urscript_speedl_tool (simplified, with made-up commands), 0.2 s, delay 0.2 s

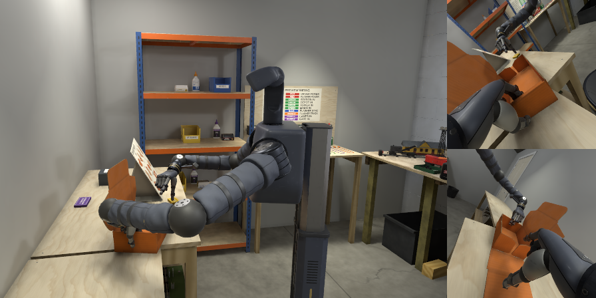R -253 510 1444, -10 86 -50, -26 -51 -82, 65, tips 22 -6 125, 15 106 124, 6 43 76, -10 40 70, -22 39 65. L -309 554 1095, 2 98 21, -9 21 -97, 30, tips 15 -24 125, 24 -69 126, 6 -69 126, -10 -39 69, -21 -39 60. Base. Camera 607, 0 20 98, 100 -1 0

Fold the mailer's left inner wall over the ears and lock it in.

right: speedl(in_tool([-0.058, -0.023, -0.015, 0.22, -0.13, 0.30]), a=5)
right: rq_move(121)
right: set_thumb([-0.002, 0.054, -0.007])
right: set_index([0.000, -0.042, 0.003])
right: set_middle([0.000, 0.000, 0.000])
right: set_ring([0.000, 0.000, 0.000])
right: set_little([0.000, 0.000, 0.000])
left: speedl(in_tool([0.028, -0.039, -0.107, -0.23, -0.04, -0.16]), a=5)
left: rq_move(111)
left: set_thumb([0.000, 0.048, 0.000])
left: set_index([0.000, -0.048, 0.000])
left: set_middle([0.000, -0.047, 0.000])
left: set_ring([0.002, 0.000, -0.005])
left: set_little([0.000, 0.000, 0.000])
set_base([0.000, 0.000, 0.00])
